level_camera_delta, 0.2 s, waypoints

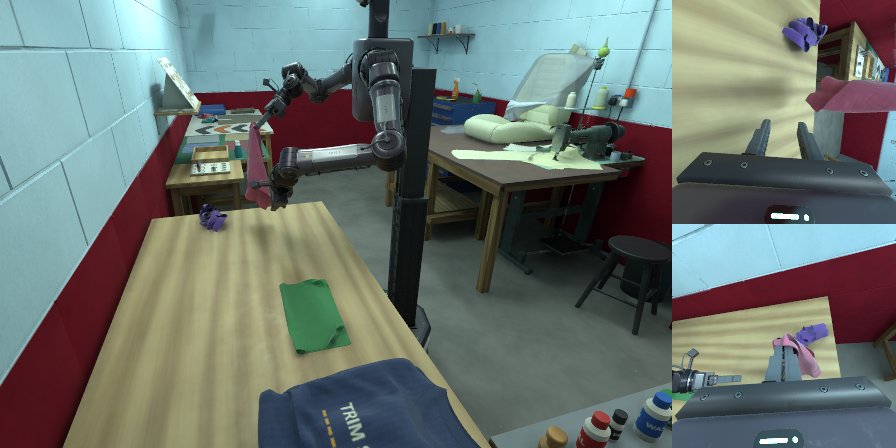R -303 265 1484, -64 64 -42, -38 21 90, 2. L -225 496 1250, -33 70 64, -11 -70 71, 38. Base. Camera 1463, 0 42 91, 100 0 0

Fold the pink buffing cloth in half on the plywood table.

R503463491495501507499 L506495494506498502500 B500500500
